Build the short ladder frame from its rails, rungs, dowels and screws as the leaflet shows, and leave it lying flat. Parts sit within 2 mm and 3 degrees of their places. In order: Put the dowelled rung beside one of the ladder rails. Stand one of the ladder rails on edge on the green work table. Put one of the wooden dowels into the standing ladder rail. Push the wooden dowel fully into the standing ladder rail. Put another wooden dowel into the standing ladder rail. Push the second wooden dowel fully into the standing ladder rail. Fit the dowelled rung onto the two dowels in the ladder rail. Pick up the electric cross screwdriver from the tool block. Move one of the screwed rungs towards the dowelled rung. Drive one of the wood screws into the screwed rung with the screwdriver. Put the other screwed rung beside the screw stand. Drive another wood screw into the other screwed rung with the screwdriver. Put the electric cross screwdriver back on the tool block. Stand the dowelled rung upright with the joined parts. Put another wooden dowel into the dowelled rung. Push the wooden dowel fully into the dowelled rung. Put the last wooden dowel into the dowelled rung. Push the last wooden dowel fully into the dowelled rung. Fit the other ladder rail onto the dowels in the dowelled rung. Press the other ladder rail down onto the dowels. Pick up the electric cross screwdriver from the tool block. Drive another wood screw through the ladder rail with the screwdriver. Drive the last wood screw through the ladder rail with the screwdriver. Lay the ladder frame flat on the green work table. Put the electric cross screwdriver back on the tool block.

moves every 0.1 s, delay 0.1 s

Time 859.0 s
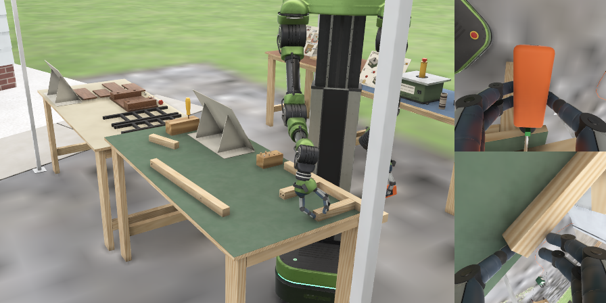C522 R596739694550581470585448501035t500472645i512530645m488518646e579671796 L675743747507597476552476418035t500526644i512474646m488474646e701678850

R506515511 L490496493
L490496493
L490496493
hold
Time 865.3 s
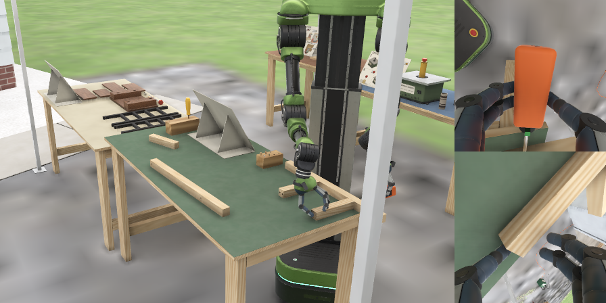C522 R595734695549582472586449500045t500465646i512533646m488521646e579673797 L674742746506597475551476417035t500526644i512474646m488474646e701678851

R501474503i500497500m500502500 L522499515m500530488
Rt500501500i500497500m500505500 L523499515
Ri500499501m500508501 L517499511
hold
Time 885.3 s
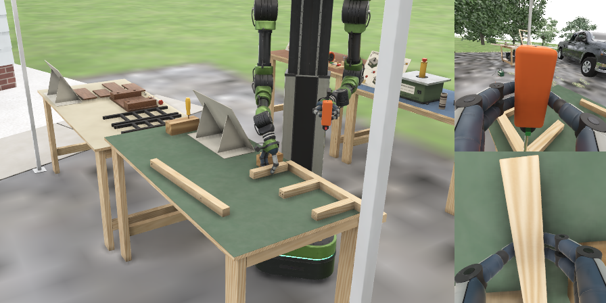C522 R553741800498600499448499585032t500475645i512523647m488523647e550661899 L614668786485509402401501515035t500527645i512475646m488475645e671655919

Rt500508498
Rm500494498
Ri500494498
hold
R502499502
R503499504
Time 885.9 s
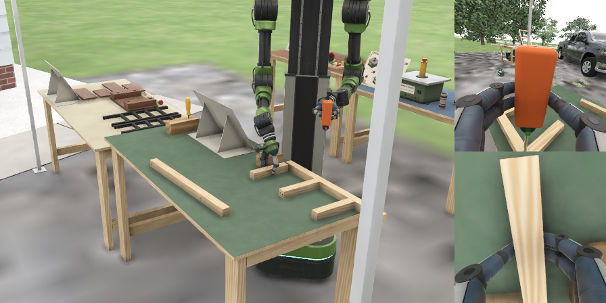C522 R553742800498600499448500585032t500475645i512524646m488524646e550661899 L614668786485509402401501515035t500527645i512475646m488475645e671655919

R504499505500501500500
R505499505
R505499504
R504500504t500505499i500495499m500495499
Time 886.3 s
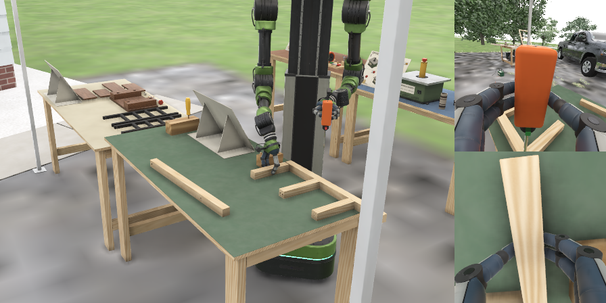C522 R555742802498600499448500586032t500475645i512524646m488524646e550661900 L614668786485509402401501515035t500527645i512475646m488475645e671655919

R503500503t500502500i500498500m500498500
Rt500499500i500501500m500501500
Rt500498500i500502500m500502500
Rt500497500i500503500m500503500
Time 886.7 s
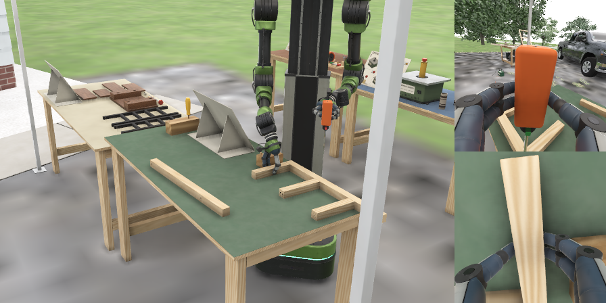C522 R556742802498600499448500586035t500473646i512525647m488525647e550661901 L614668786485509402401501515035t500527645i512475646m488475645e671655919

Rt500496500i500504500m500504500
R500499501t500494500i500507500m500507500
hold
hold
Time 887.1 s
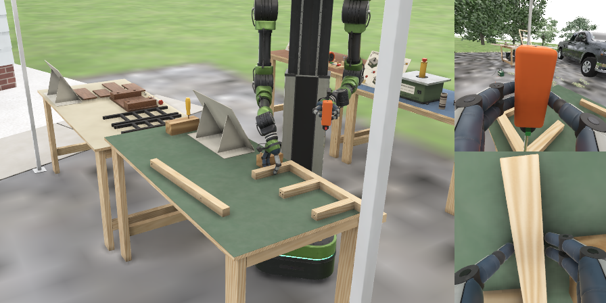C522 R556742802498600499448500586047t500467646i512531647m488531647e550661901 L614668786485509402401501515035t500527645i512475646m488475645e671655919

hold
Rt500499500
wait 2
L492501510500503500500
L482502519500507499500
L470505530500513498500
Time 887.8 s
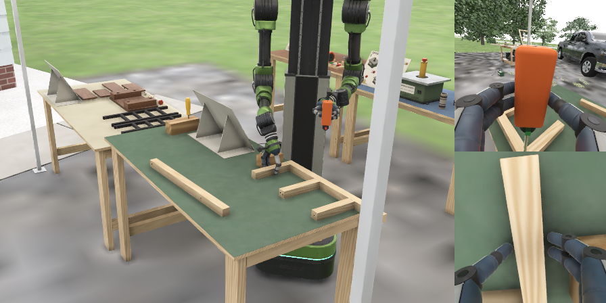C522 R556742802498600499448500586050t500466646i512533647m488533647e550661901 L612669788483509402401502517035t500527645i512475646m488475645e672655919

R500497501 L462506536501517497500
R500489501 L456508540501520497500
R500478501 L454508542501521498500
R501466501 L453508542501522499500
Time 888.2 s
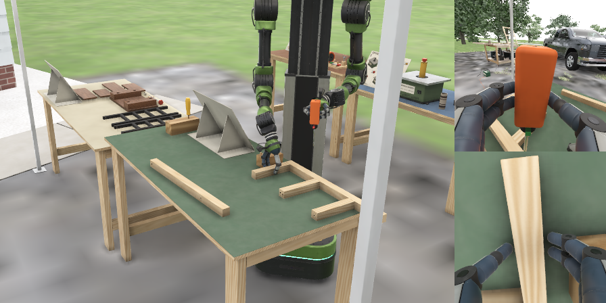C522 R556740802498600499448500586050t500466646i512533647m488533647e550661902 L599671799465511407407504536035t500527645i512475646m488475645e678654919

R500457500 L453509542501522499500
R498452494503501500500 L453510543501522499500
R492450488507504500500 L454510543500522500500
R480452484509508498500 L455511544501522501500
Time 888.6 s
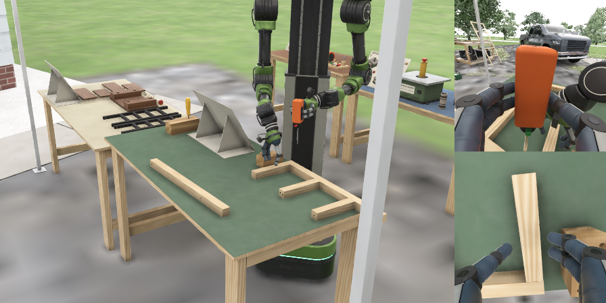C522 R556725801498600500449498586050t500466646i512533647m488533647e550661901 L582675814443512419419505558035t500528645i512475646m488476645e682655915

R467456486510512497500 L456513544501521502500
R457464490508513497500 L457517543501519503500t500464484i500528489m500530486
R454471492506513498500 L461521541500515504500
R459477494504509500500 L470525534500509504500
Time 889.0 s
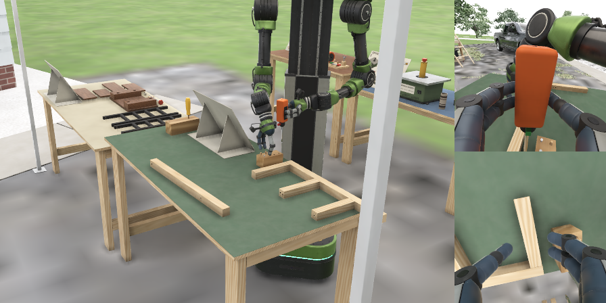C522 R545711796502599511460490591050t500466646i512533647m488533647e548660891 L566680828425511435434503575035t500528645i512475646m488475645e682656907

R467482494503506502500 L480526524499504503500
R481488496 L490519513
R491495498
L500502502500500500500
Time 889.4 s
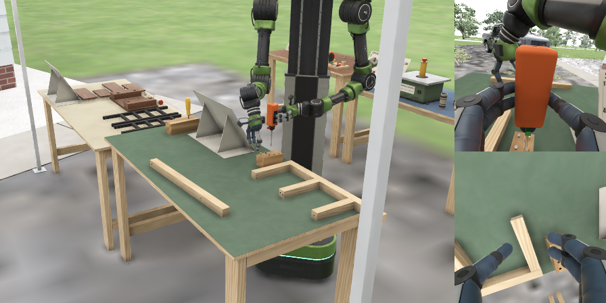C522 R534706794502599514467487594050t500466646i512533647m488533647e545659887 L559688836422508439438501579035t500528645i512475646m488475645e682658902

hold
R501499501
hold
hold
L501504501501500500500
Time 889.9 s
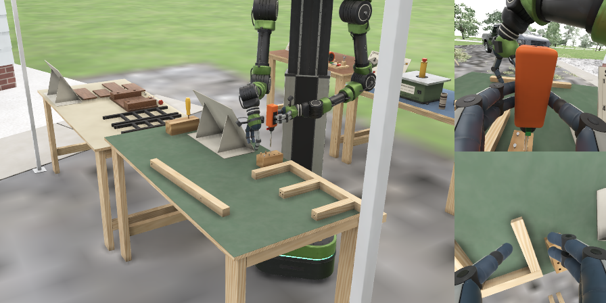C522 R534705794501599514467487594050t500466646i512533647m488533647e545659886 L559688836422508439438501579035t500528645i512475646m488475645e682658902

L502509502
L502512502
L501510502
L500509502
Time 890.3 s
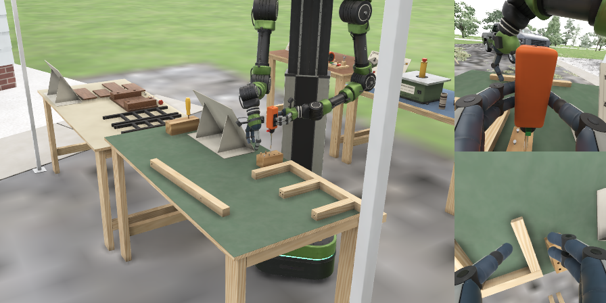C522 R534705794501599514467487594050t500466646i512533647m488533647e545659886 L559692836422509439438500579035t500528645i512475646m488475645e681658902

L500507501500500500500
L500507501
L500505501
hold
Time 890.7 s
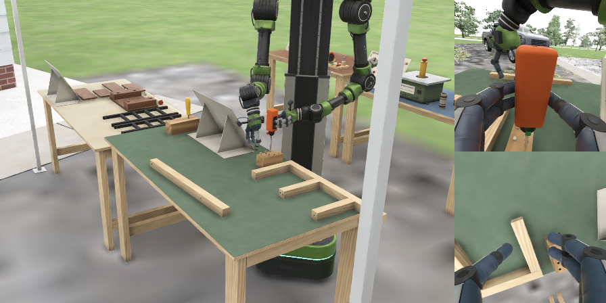C522 R534705794501599514467487594050t500466646i512533647m488533647e545659886 L559694836422509439438500579035t500528645i512475646m488475645e680658901

L501503502
hold
hold
hold
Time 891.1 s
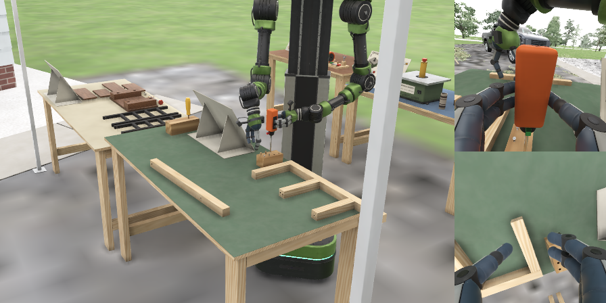C522 R534705794501599514467487594050t500466646i512533647m488533647e545659886 L559694837422508439438500579035t500527645i512475646m488475645e680658901

hold
hold
hold
L501499501
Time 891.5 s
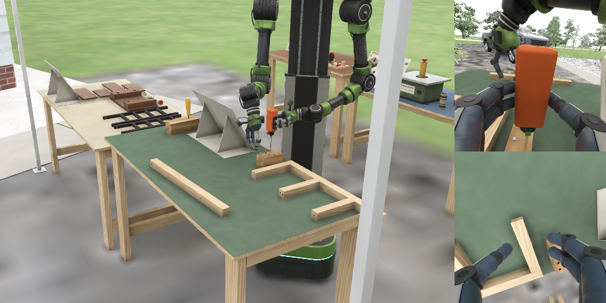C522 R534705794501599514467487594050t500466646i512533647m488533647e545659886 L559694837422508439438500579035t500528645i512475646m488475645e680658901

L501495501
L501491501
L500486501
L500481501500500500500
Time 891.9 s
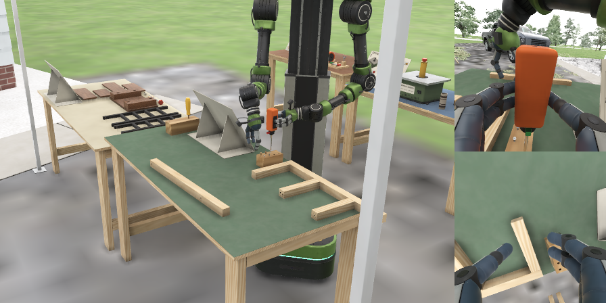C522 R534706794501599514467487594050t500466646i512533647m488533647e545659886 L559692836422509439438500579035t500528645i512475646m488475645e681658902

L501478501
L501473501
L501471501
L500470501
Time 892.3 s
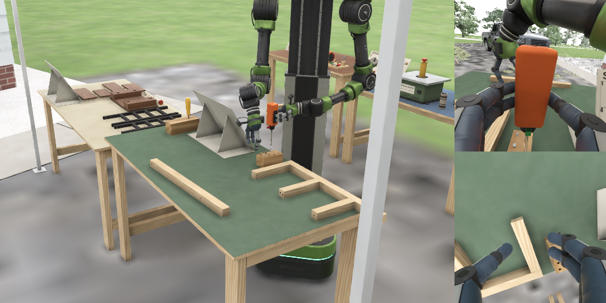C522 R534705794501599514467487594050t500466646i512533647m488533647e545659886 L559684836422510439438500579035t500528645i512475646m488475645e683657903

L500473501
L500481501
hold
hold
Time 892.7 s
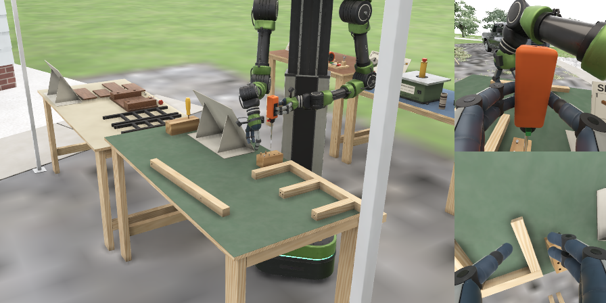C522 R534705794501599514467487594050t500466646i512533647m488533647e545659886 L559677836422510439438500579035t500528645i512475646m488475645e684657904

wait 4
L500500502
hold
hold
hold
R500498501500491503500t500504500i500495500m500495500 L505498501493501498500
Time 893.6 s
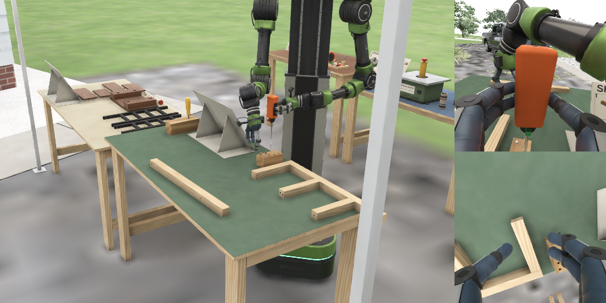C522 R534705794501599514467487594050t500466646i512533647m488533647e545659886 L559677837422509439438500579035t500528645i512475646m488475645e684657904

R499497500500482506500t500505500 L511498502486503495500
R498496499499470510500t500505500i500495500m500495500 L518498503477505491500
R497495499499463512500t500505500i500494500m500494500 L522499504472506488500
R495495497498457513500t500505500i500495500m500495500 L524502506469507485500
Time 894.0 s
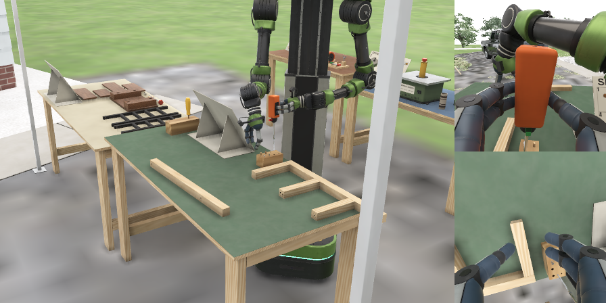C522 R533705794490599513448484584040t500471646i512528647m488528647e546658885 L563677837420504441442519579035t500528645i512475646m488475645e686655908

R493494495498455512500t500503499i500498499m500498499 L525507508468509483500
R492495493497454511500t500506499i500495499m500495499 L525511509469510482500
R491495492497454510500t500502500i500498500m500498500 L526515510470511481500
R490497492497454510500t500504499i500497499m500497499 L526519511471511479500
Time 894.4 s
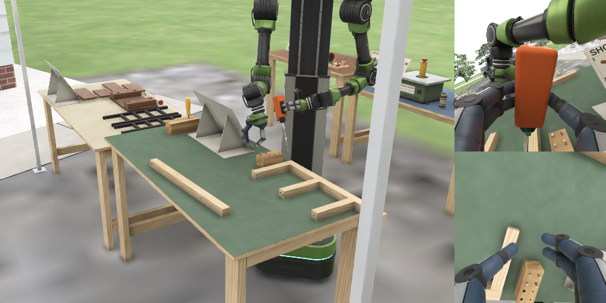C522 R530703791472596499415476546029t500477645i512523646m488523646e546658884 L571679840414500449459558570035t500528645i512475646m488476645e688652916

R490497491496454509500t500499501i500501501m500501501 L527523513473512478500
R491499492496454507500 L529527514474513477500
R492500492495454506500 L531530514476514476500
R493502493494454505500t500499500 L533533514478515474500
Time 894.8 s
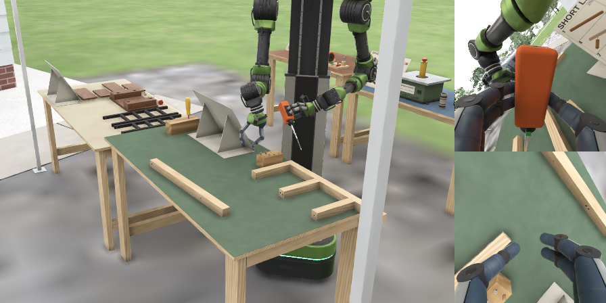C522 R527703788469592478406467496030t500476646i512523647m488523647e545658883 L581688845408510461488585551035t500528645i512475646m488476645e688649923

R494503493493453504500 L534535514480516473500
R494505495493453503500 L537537514482517472500
R496507496492453503500 L539538514483518472500
R498508498491454503500 L542538513485518471500
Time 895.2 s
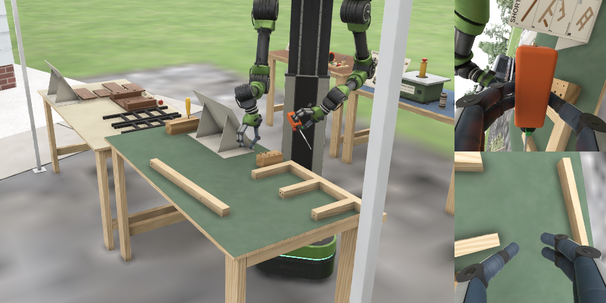C522 R525704785484588456423461450031t500476646i512523647m488523647e543658883 L593701850409532475525593528035t500528645i512475646m488476645e687647929

R500510499489454503500 L543538513486519471500
R501511500488455504500 L544536512487520471500
R504513500487455505500 L545535511488521471500
R505514501487455507500 L544534509489521471500
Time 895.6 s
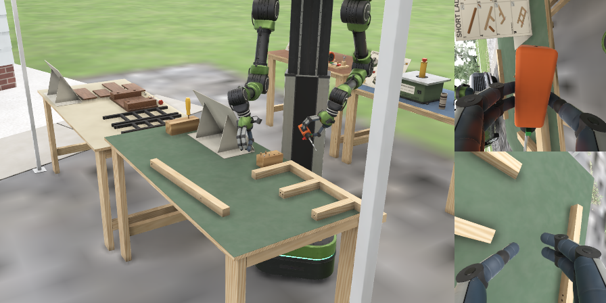C522 R525708783509581443460450423031t500476646i512523647m488523647e541658883 L608715855420559488559580503035t500528645i512475646m488476645e687646931

R507516502487455509500 L544532507490522471500
R508517503487456510500 L541529504490523472500
R510519504487456512500 L538527502490525473500
R510520505487456514500 L533524498490526475500
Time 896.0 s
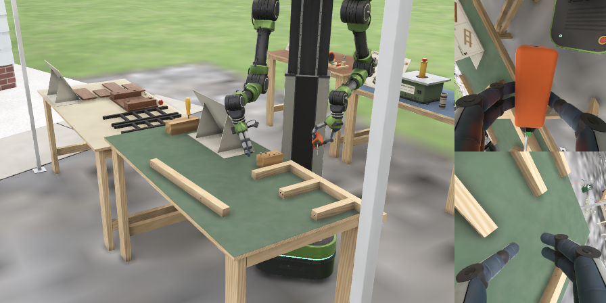C522 R528713784533574442508436424031t500476646i512523647m488523647e541658884 L623727857443582499580555476035t500528645i512475646m488476645e689646929

R511521506488456515500 L529522495490527476500
R510522507489457516500 L522519492489528478500
R510522507490458517500 L515518490488529479500
R509522506490458519500 L506516488488530481500
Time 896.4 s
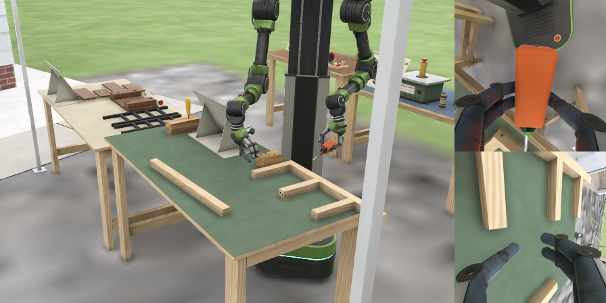C522 R532721785549573453554432450031t500476646i512523647m488523647e542658884 L634735855469595503579528445035t500528645i512475646m488476645e692648922

R508521506491460519500 L500514487488530483500i500527490m500529487
R506519505493465517500 L494511488490526487500
R504515504494472514500 L493508491491521490500
R502509503496483509500 L493504495495513494500
